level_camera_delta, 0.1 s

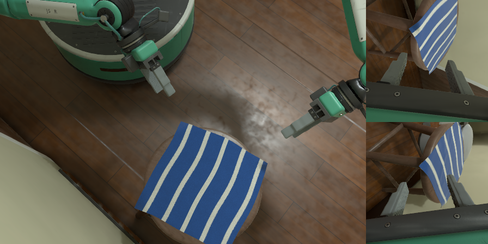R -51 778 320, 48 61 -63, 44 -79 -42, 65. L 247 762 207, -71 57 -41, -52 -82 -23, 65. Camera 1299, 0 96 29, 100 0 0

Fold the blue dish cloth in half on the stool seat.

R514521492491510487500 L503526484495495512500
